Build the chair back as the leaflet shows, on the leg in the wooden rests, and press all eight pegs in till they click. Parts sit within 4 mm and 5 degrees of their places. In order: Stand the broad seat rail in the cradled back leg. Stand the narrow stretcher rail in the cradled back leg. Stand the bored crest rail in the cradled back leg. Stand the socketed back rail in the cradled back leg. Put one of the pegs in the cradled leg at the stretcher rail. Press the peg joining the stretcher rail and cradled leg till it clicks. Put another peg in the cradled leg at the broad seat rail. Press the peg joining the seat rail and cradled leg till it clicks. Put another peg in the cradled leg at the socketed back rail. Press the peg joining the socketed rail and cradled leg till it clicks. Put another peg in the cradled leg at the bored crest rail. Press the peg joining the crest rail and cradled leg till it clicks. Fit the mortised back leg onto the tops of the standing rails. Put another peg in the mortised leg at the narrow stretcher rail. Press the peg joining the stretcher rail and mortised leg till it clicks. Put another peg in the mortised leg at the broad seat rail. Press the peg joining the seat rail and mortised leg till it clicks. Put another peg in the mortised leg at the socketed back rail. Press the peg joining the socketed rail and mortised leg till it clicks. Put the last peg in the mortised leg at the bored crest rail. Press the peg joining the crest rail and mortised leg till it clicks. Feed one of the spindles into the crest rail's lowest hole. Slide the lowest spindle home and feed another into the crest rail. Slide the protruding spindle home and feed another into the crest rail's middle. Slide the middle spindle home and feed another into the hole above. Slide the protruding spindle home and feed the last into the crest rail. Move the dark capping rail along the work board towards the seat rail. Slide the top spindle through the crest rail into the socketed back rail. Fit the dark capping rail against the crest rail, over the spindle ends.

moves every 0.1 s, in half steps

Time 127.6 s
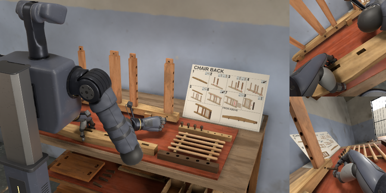C526 R521735662553547571585466460003t515534624i516559625m506545563r490543556l478542551e484714559 L427741641508600496457500410067t515494625i521413625m504412625r488412622l472413609e351689673

R503502505
hold
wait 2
R503500505
R508500509
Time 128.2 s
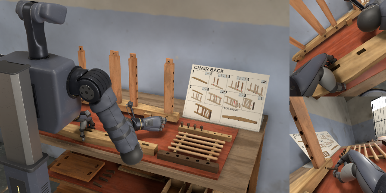C526 R522735663552547571585466460003t515534624i516559625m506545563r490543556l478542551e484714560 L427741641508600496457500410067t515494625i521413625m504412625r488412622l472413609e351689673

R508498512
R505498511
R504500509
R504500509
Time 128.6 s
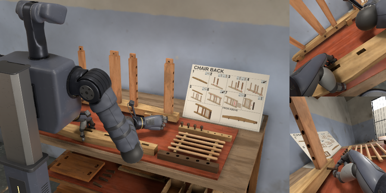C526 R524735665552547571585466460003t515534624i516559625m506545563r490543556l478542551e484714562 L427741641508600496457500410067t515494625i521413625m504412625r488412622l472413609e351689673

Lt503456490i500523498m500511499
hold
hold
R502498506t500513496i502486495
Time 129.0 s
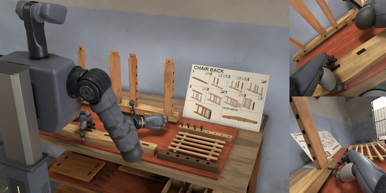C526 R524735666552547571585466460003t515534624i516559625m506545563r490543556l478542551e484714563 L427741641508600496457500410067t515494625i521413626m504412625r488412622l472413609e351689673

R504498509t501514496i503485495
R505500511t501515495
R506500513
R506498516
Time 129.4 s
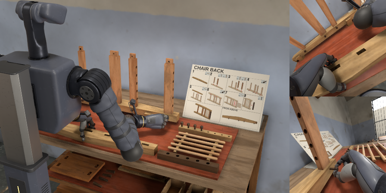C526 R525735668553547571585466460003t514534624i517558625m506545563r490543556l478542551e484714565 L427741641508600496457500410067t515494625i521413626m504412625r488412622l472413609e351689673

R506498516
Lt502455489l501505501
R502500506
L500500500
hold
Rt504513496 Lt502458491i499522498r500505500
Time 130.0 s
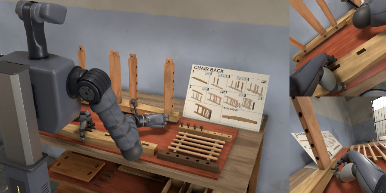C526 R525735669553547571585466460002t514535624i517558625m506545563r490543556l478542551e484714567 L427741641508600496457500410067t515494624i521412626m504412625r488412622l473412609e351689673

R501500502t504512496i501487495 Lt502459492
R500500500t503509497i501490496e509496499 Li499521498m500511499
Rt500503499i500497499 Lt502460492
Rt499500500i501501500
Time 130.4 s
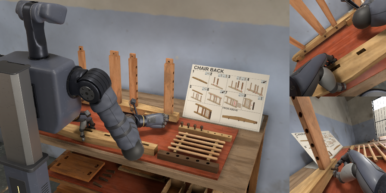C526 R525735669552547571585466460003t515533624i516558625m506545563r490543556l478542551e485713567 L427741641508600496457500410067t515494624i521412626m504412625r488412622l473413609e351689673

Rt499499500i500502500
Rt499497500i500503500
Rt500497500i500503500
Rt500497500i500503500
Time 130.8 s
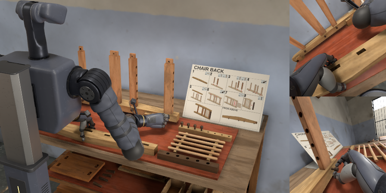C526 R525735670552547571585466460009t514530624i517562625m506545563r490543556l478542551e485713567 L427741641508600496457500410067t515494624i521413626m504412625r488412622l473413609e351689673

Ri499503500m500498503r500499504l501498502
R499500496t501499500m500499503l500499503
R494500487m500499507r500498507l501498506
R490500478t501504500i499497500m500500509r500498508l500499507 Lt502458491i500522498l500505501
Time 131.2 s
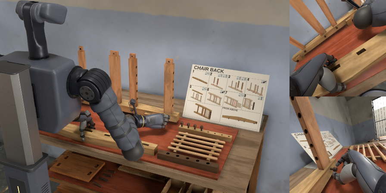C526 R525735668552547571585466460010t514529624i516565625m506544568r490541561l479540556e485713566 L427741641508600496457500410067t515494624i521413626m504412625r488412622l473413609e351689673

R490500478t501505500i500496500
R491500482i500496500 Lt502457491
R495500489t500504500i500495500
Rt500503500i500495500 Lt502458492i499521498
